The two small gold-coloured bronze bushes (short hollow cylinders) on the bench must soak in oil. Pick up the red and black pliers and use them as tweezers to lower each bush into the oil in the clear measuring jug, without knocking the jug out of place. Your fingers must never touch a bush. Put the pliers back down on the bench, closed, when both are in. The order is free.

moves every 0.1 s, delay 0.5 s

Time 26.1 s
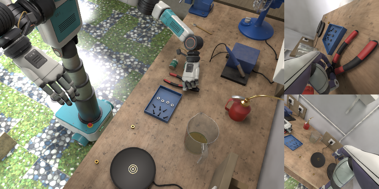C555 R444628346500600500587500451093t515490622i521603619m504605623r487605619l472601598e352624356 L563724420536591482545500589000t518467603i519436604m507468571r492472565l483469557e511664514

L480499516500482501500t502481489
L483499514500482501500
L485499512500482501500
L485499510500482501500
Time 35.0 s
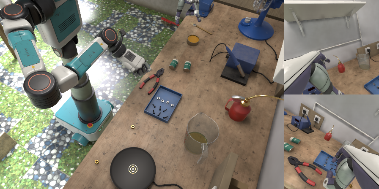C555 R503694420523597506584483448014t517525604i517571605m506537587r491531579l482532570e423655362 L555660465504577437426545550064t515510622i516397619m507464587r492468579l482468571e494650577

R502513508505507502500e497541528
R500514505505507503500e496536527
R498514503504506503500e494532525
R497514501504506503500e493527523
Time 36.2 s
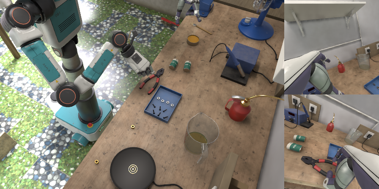C555 R507710431519596518571499430014t517525604i517571605m506537587r491531579l482532570e423700391 L555660464504577437426545550064t515510622i516397619m507464587r492468579l482468571e494650577

R499499500
hold
R499499500
hold
R499499501
hold
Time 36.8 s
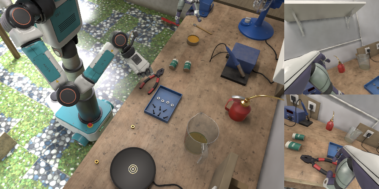C555 R506711431518597518571500429014t517525604i517571605m506537587r491531579l482532570e423701393 L555660464504577437426545550064t515510622i516397619m507464587r492468579l482468571e494650577

R501502500
R501509499501499500500
R501517499
R501523498500499499500
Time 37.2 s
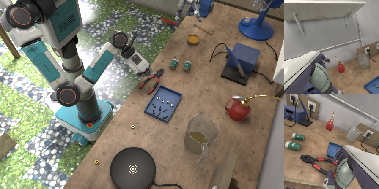C555 R506710431518597518570500429014t517525604i517571605m506537587r491531579l482532570e422701393 L554660464504577437426545550064t515510622i516397619m507464587r492468579l482468571e494650576

R501527497500498499500
R499525497 L499500499
R499520499
R500513500
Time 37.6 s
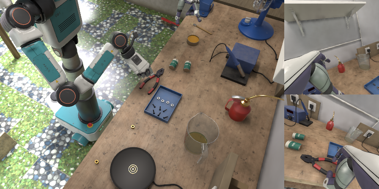C555 R506712431518597518571500430014t517525604i517571605m506537587r491531579l482532570e422702393 L555660464504577437426545550064t515510622i516397619m507464587r492468579l482468571e494650577

R500508500
hold
hold
hold
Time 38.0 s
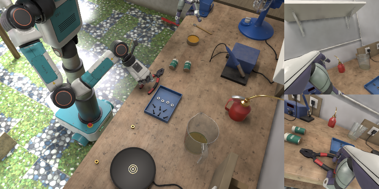C555 R507723430518596519572500431014t517525604i517571605m506537587r491531579l482532570e416705392 L555660464504577437426545550064t515510622i516397619m507464587r492468579l482468571e494650576

hold
R500501500
R500503500
R499504501e499498498
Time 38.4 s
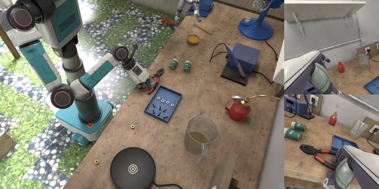C555 R507727430518596519572500431014t517525604i517571605m506537587r491531579l482532570e414706393 L555660464504577437426545550064t515510622i516397619m507464587r492468579l482468571e494650576

R499504501e499498497
R500504500e499500499
R499504500
R499506501 L500499501
R500500500500500500500 L501500500
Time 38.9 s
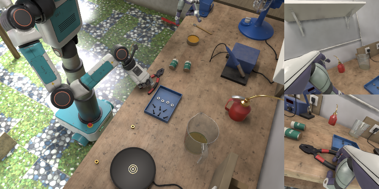C555 R507729430518596519572500431014t517525604i517571605m506537587r491531579l482532570e414706393 L555660464504577437426545550064t515510622i516397619m507464587r492468579l482468571e494650576

Rt501499500 L500500499
hold
R499500500
hold
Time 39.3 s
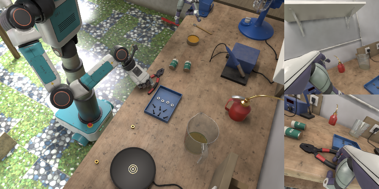C555 R507729430519596519572499431014t517525604i517571605m506536586r491531579l482532570e414706393 L554660465504577437426545550064t515510622i516397619m507464587r492468579l482468571e494650577

hold
hold
R499501501500500501500
Rt499500500
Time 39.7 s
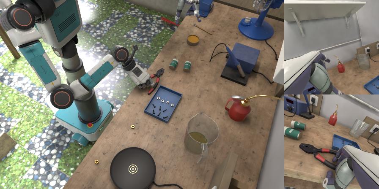C555 R507729430519596519572499431014t518524604i517571605m506536587r491531579l482532570e414706393 L555660464504577437426545550064t515510622i516397619m507464587r492468579l482468571e494650577

Rt500504500i500496500
Rt500505500
Ri500495500
Rt500503500i501495500
Rt500502500
Rt500502500i501495499
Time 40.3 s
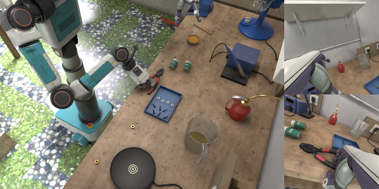C555 R507729430518597519572500431014t517525604i517570605m506536587r491531579l482532570e414706393 L555660464504577437426545550064t515510622i516397619m507464587r492468579l482468571e494650577

Rt500502500i500495499
R499501500t500503500i500495499
Rt500503500i500501500
R499501500t500504500i500501500 L499499501
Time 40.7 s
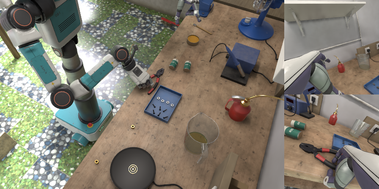C555 R507729430518597519572500431006t517530604i518564605m506536587r491531579l482532570e414706393 L555660464504577437426545550064t515510622i516397619m507464587r492468579l482468571e494650577

Rt500503500
Rt500504500 L501500500
R501502500t500503498i501496498m500499500r500500499
Rt501509495i502489494m500499496r500499496l501500497
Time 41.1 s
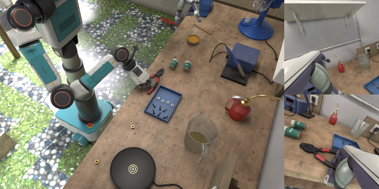C555 R507729430518597519572500431001t518533604i518561604m506536586r491531579l482532570e414706393 L555660464504577437426545550064t515510622i516397619m507464587r492468579l482468571e494650577

Rt502515491i503484490m500498496l501499496
R500501500t502516490i503485490m500498496r500499496l502499496
Rt502518490i503484490m500498496r500499496l502499496
R500501500m500499496r500499496l502500496
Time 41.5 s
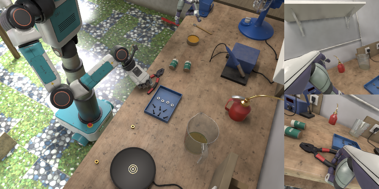C555 R507729430518597519573500431000t518535604i519562604m506536586r491531579l482532570e414706393 L555660464504577437426545550064t515510622i516397619m507464587r492468579l482468571e494650577

Rm500499496r500499496l501499496
Rm500499496r500499496l501499496
Ri503484489m500499496r500499496l500500497
Rm500499496r500499496
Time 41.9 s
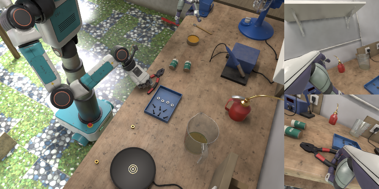C555 R507730430518597519573500431000t518536603i519559603m506534581r492530574l483531565e414706393 L555660464504577437426545550064t515510622i516397619m507464587r492468579l482468571e494650577

Rm501499496r500499496l500500498
R500499500m501499496r500500496l500500498
R500496500
R500488500t502515490i503486491m500500497r500500497l500501499
R500477500t501511493i501490494r500500496l500501499
